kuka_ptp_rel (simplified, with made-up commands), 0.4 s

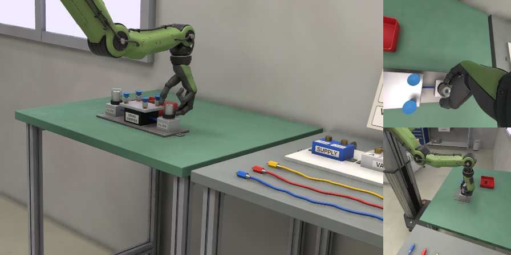R joints 34 2 62 -93 32, 558 -168 925, -47 30 -83, 70 -45 -55, 43, tips 14 19 124, 24 75 125, 6 78 125, -10 42 57. Torso joints 871. Base. Camera -894 -1442 1354, 75 61 -25, 64 -77 4

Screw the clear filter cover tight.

PTP_REL {A1 -4.70, A2 0.52, A3 7.72, A4 -4.51, A5 44.02}
GRIP(28.2)
SET_ring({ring_x 0.0, ring_y 1.7, ring_z -1.4})
